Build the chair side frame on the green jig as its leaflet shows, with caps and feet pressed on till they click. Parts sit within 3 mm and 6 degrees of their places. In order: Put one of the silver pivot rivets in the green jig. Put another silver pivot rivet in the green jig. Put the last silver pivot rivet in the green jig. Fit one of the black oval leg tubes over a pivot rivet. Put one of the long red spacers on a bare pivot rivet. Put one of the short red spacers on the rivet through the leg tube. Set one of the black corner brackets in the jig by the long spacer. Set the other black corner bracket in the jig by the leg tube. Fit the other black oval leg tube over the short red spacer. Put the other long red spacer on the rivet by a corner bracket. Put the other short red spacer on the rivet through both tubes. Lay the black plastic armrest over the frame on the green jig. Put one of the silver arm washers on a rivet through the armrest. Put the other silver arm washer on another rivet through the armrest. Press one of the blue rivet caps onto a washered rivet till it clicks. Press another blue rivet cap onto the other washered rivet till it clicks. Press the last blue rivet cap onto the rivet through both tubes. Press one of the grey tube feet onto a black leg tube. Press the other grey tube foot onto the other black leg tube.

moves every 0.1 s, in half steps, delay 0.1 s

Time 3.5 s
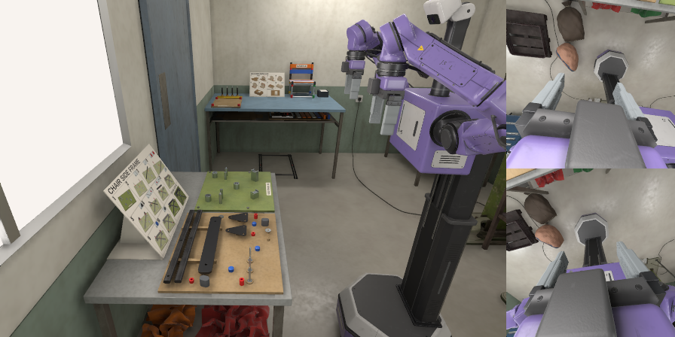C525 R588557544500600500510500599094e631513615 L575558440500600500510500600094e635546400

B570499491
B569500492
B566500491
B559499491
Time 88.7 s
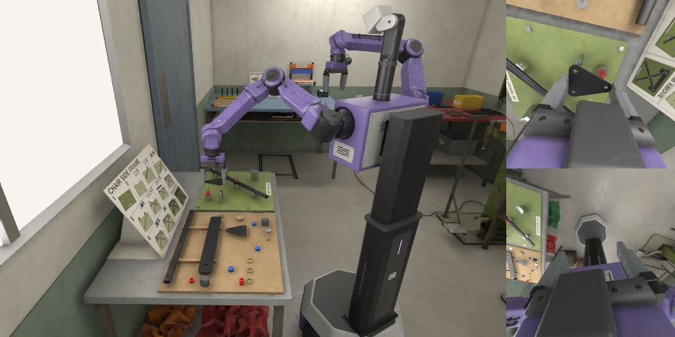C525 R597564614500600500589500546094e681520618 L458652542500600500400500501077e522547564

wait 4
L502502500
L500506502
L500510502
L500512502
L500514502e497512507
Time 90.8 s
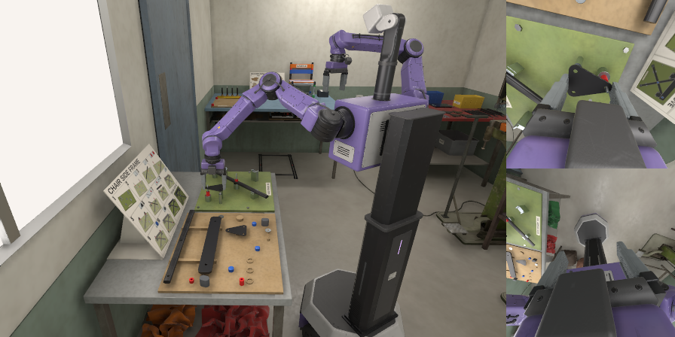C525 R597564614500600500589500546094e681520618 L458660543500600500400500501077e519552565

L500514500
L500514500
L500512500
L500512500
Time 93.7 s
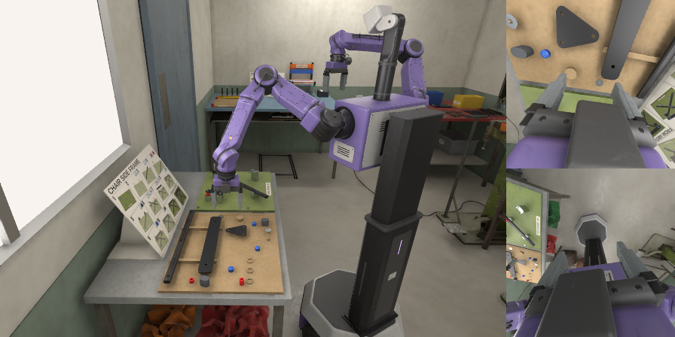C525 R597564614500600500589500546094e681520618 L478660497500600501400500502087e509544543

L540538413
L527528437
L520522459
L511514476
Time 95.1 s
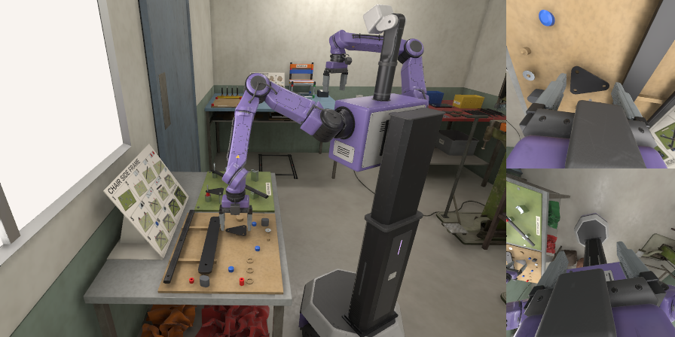C525 R597564614500600500589500546094e681520618 L485670482500600500400500501087e503549531

L498518502
L500512502
hold
hold
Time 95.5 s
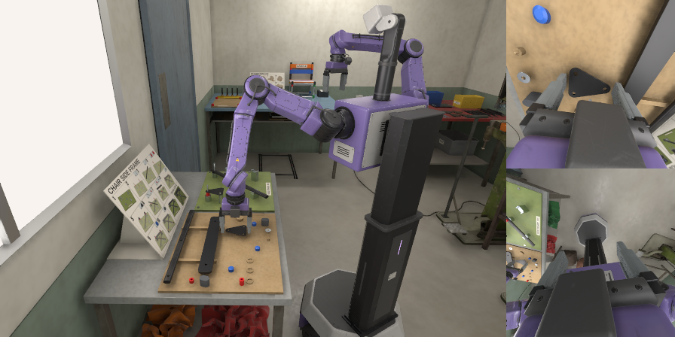C525 R597564614500600500589500546094e681520618 L485672482500600500400500501087e502550530

hold
L500500500500500500460
L500500500500500500460
L500500500500500500460
L500500500500500500490
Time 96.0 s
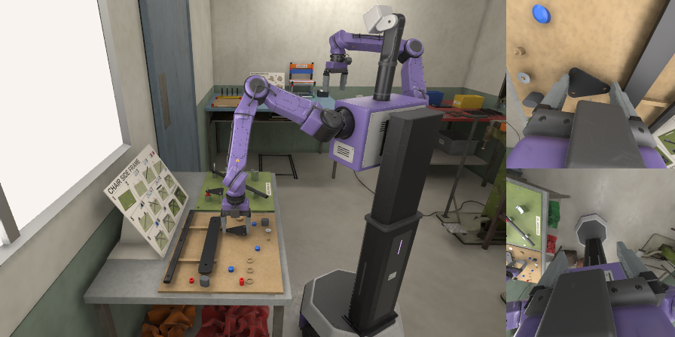C525 R597564614500600500589500546094e681520618 L485672482500600500400500501077e502550530

L500498500500500500490
L500486502500500500490e504498516
L497472509e510488527
L493458535
L484452571
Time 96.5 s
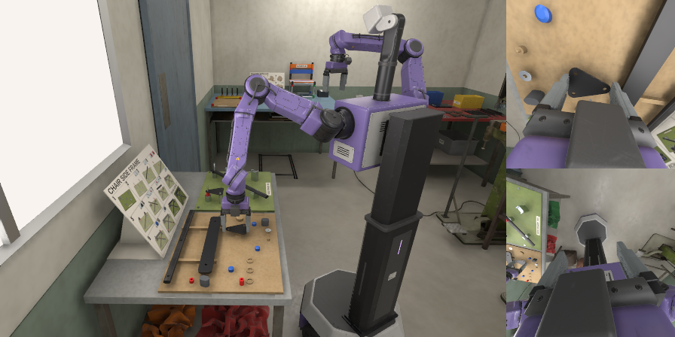C525 R597564614500600500589500546094e681520618 L485669483500600500400500501077e504549533

L479454604
L474460627
L472468638e556478593
L469474642
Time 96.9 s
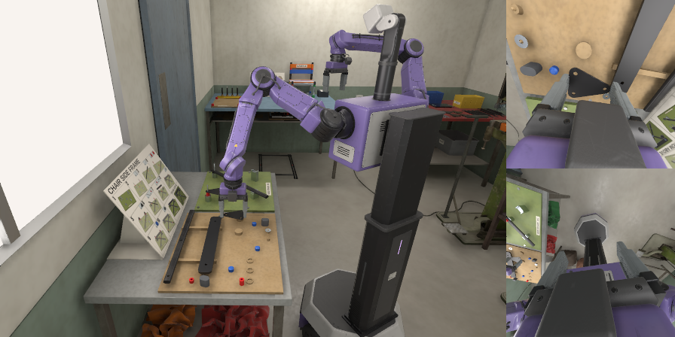C525 R597564615500600500589500546094e681520618 L481662501500600500400500501077e511543546

L469478644
L469478644
L471478644e559502572
L471478644e559506568
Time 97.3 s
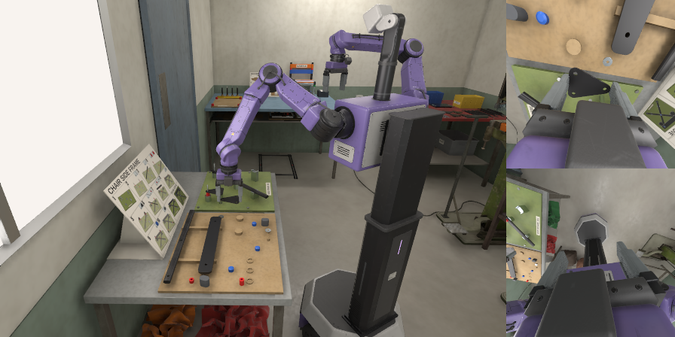C525 R597564614500600500589500546094e681520618 L476659523500600500400500501077e521542559

L469478644e556512564
L469478646
L469478644
L471478644
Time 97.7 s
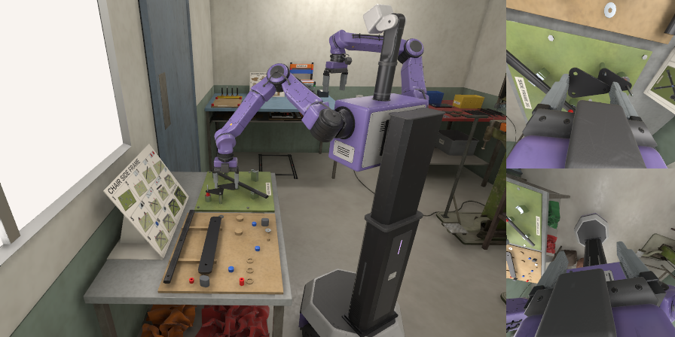C525 R597564615500600500589500546094e681520618 L471656546500600500400500501077e529544568

L471476644e532522538
L471476644500498500500e527526534
L469476644e519532532
L469478644e510534525
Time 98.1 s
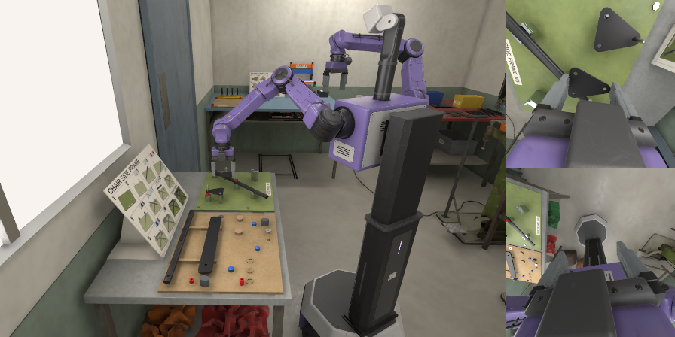C525 R597564614500600500589500546094e681520618 L466652569500600499400500501077e534548574

L471482642e501538520
L472484636e494540515
L475490617e487540510
L480496596e485540508
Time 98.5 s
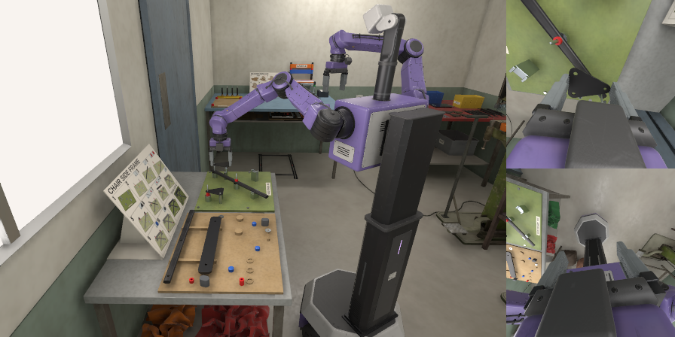C525 R597564615500600500589500546094e681520618 L461649590500600499400500501077e534554577

L486504571502500500500
L491510548
L494510527
L496510513
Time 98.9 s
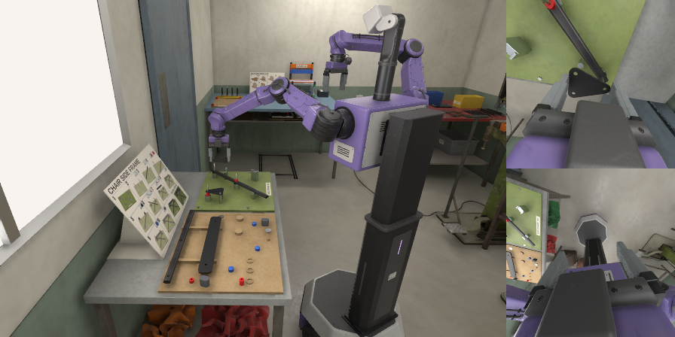C525 R597564615500600500589500546094e681520618 L459650600500600499400500500077e531559577

hold
hold
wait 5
L500502500
L500506500
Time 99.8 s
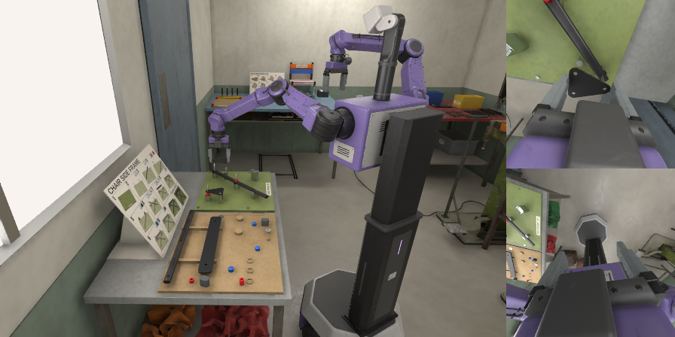C525 R597564615500600500589500546094e681520618 L459651600500600500400500500077e531560577

L500510500
L500514500
L500514500
L500514500
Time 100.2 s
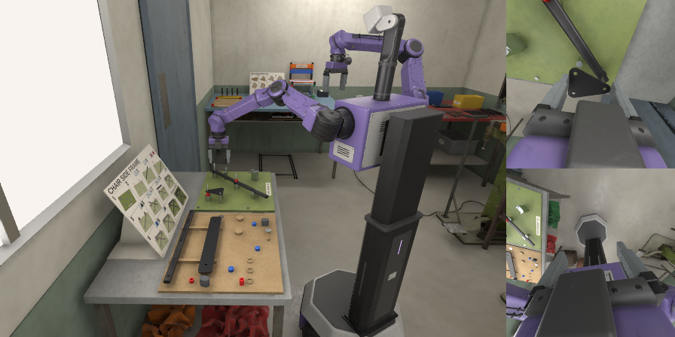C525 R597564615500600500589500546094e681520618 L459653601500600500400500500077e530561577

L500514500
L502514500
L502516500
L500516500
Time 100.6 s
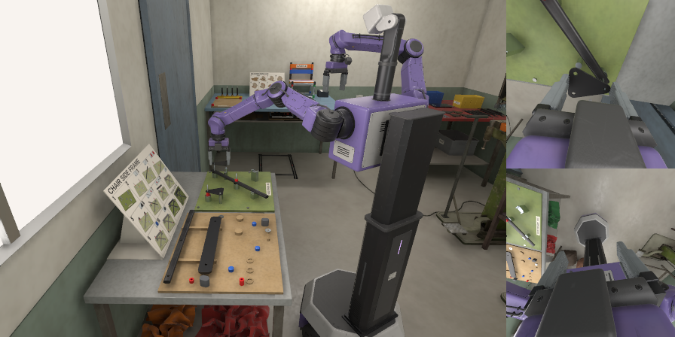C525 R597564615500600500589500546094e681520618 L459656601500600500400500501077e530562578

L500516500
L500514500
L500514500
L500514500
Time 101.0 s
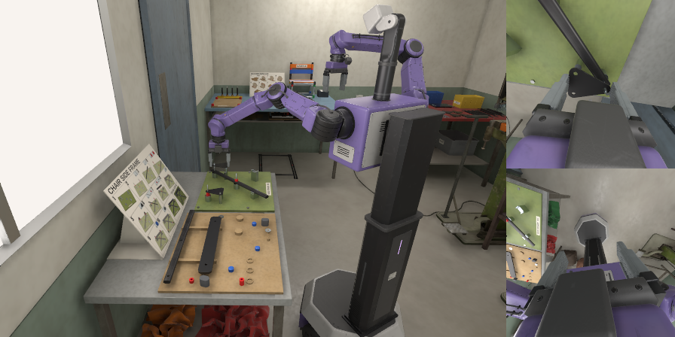C525 R597564615500600500589500546094e681520618 L459658601500600500400500501077e529564578

L500514500
L500514500
L500514500
L500514500
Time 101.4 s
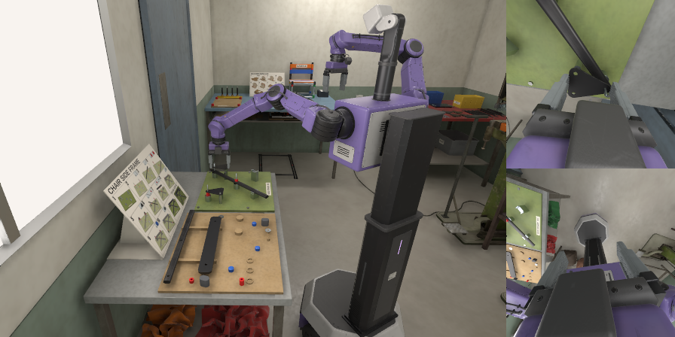C525 R597564615500600500589500546094e681520618 L459661601500600500400500501077e529565578

L502514498
L502516498
L502514498
L500514500
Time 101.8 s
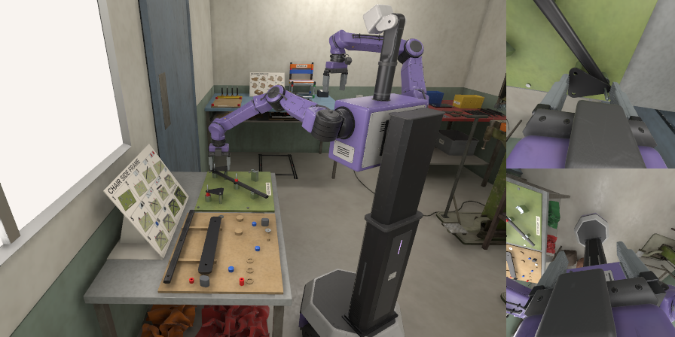C525 R597564615500600500589500546094e681520618 L459663601500600500400500500077e528567578

hold
hold
hold
hold
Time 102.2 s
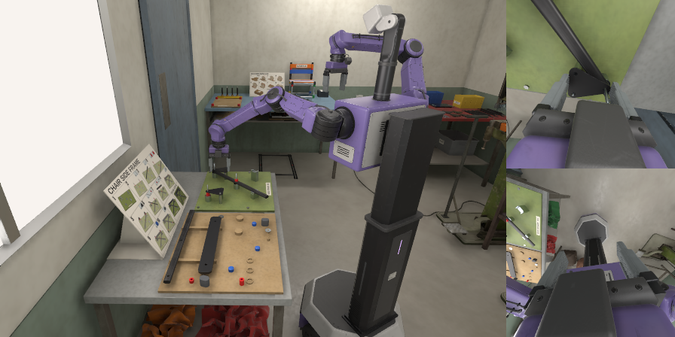C525 R597564615500600500589500546094e681520618 L459664601500600500400500501077e528568578

L502500500500500500510
L502500500500500500505
hold
L500500500
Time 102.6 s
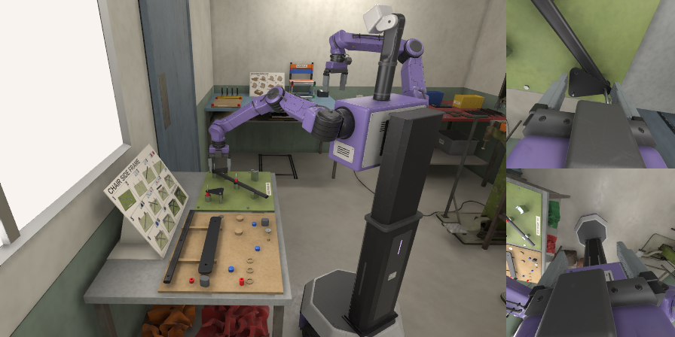C525 R597564614500600500589500546094e681520618 L459664601500600500400500501082e528568578

L500492500
L500478500
L499450494
L498420484e518448497
L494400458500500500460e521432493
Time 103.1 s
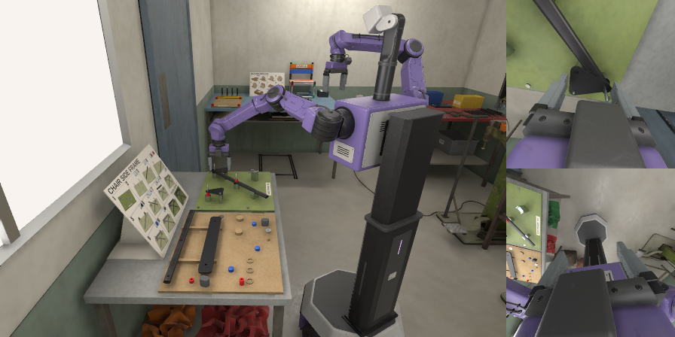C525 R597564615500600500589500546094e681520618 L459660600500600500400500501082e529563577

L489398429500500500460
L484420395500502500460
L481452371500500500481
L478484356
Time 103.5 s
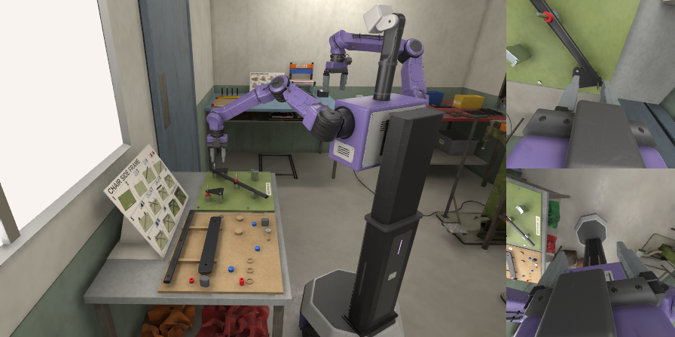C525 R598564615500600500589500546094e681520618 L457645589500600500400500501042e531552574

L478506350
L477516348e462486463
L480520349
L480520349
